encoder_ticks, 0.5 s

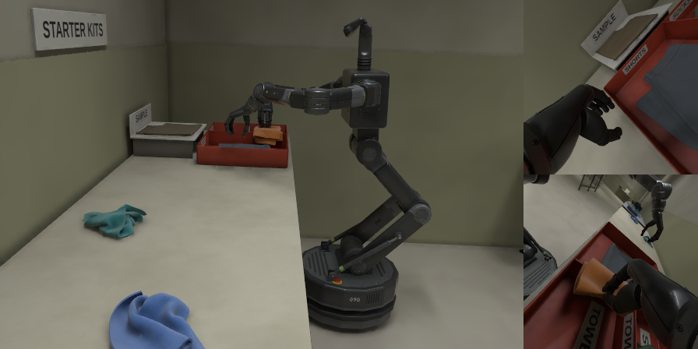R joints 51 59 -45 92 113 -79 -68, 440 -263 112, 0 17 -98, 1 98 17, 0, tips 14 36 124, 23 50 126, 8 52 127, -13 48 122, -28 49 109. L joints 91 47 -90 99 62 -55 42, 576 171 161, 8 -3 -100, -94 32 -8, 40, tips 15 -19 124, 21 -74 125, 4 -74 125, -13 -75 122, -27 -77 109. Torso joints 282. Base. Camera 455 2243 602, 0 -96 -29, -100 -1 4
2629,2722,1540,3089,3337,1150,1275,0,14,36,124,23,50,126,8,52,127,-13,48,122,-28,49,109,3081,2583,1027,3170,2756,1422,2522,40,15,-19,124,21,-74,125,4,-74,125,-13,-75,122,-27,-77,109,282,0,0,2048

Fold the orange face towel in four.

2576,2716,1537,3045,3327,1171,1200,0,19,69,108,19,29,115,5,39,120,-13,48,122,-28,49,109,3081,2583,1027,3170,2756,1422,2522,40,15,-19,124,21,-74,125,4,-75,126,-13,-74,121,-28,-77,109,282,0,0,2048
